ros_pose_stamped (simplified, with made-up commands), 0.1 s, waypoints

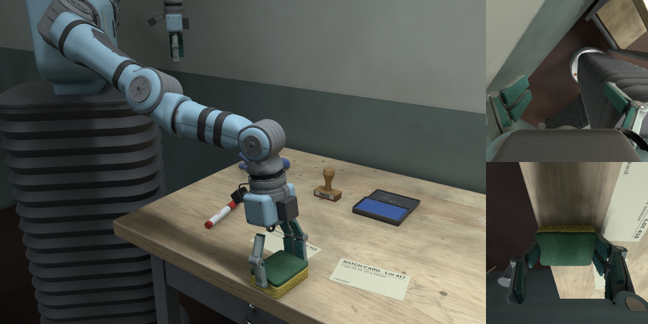R 437 -588 26, 11 -14 -98, 76 65 -1, 84. L 252 290 266, 0 0 -100, 0 -100 0, 120. Camera 305 -1234 482, 10 93 -36, 99 -11 -1
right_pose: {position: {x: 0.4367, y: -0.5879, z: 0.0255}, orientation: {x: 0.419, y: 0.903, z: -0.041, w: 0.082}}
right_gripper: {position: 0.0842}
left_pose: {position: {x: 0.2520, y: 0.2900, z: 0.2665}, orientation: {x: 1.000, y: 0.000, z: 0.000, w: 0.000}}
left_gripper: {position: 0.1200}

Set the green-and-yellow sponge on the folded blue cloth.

right_pose: {position: {x: 0.4362, y: -0.5880, z: 0.0242}, orientation: {x: 0.422, y: 0.902, z: -0.037, w: 0.080}}
right_gripper: {position: 0.0829}
left_pose: {position: {x: 0.2529, y: 0.2896, z: 0.2655}, orientation: {x: 1.000, y: 0.000, z: 0.000, w: 0.000}}
